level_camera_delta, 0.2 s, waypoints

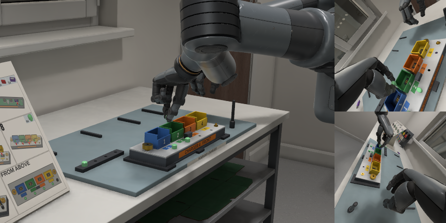R 130 356 1608, 0 100 -1, -83 -1 -55, 26, tips 17 26 123, 25 68 125, 6 68 124, -13 40 67. L 13 361 1337, -17 99 0, 54 9 -84, 0, tips 16 -34 123, 24 -57 125, 6 -45 64, -14 -42 57. Base. Camera 476, 1 26 97, 100 -4 0

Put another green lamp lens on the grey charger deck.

R499500501500501500501t500500500i500500500m500501500r500500500 L527500517500510500499t503491498i499511496m500500500r500500500 B500500500
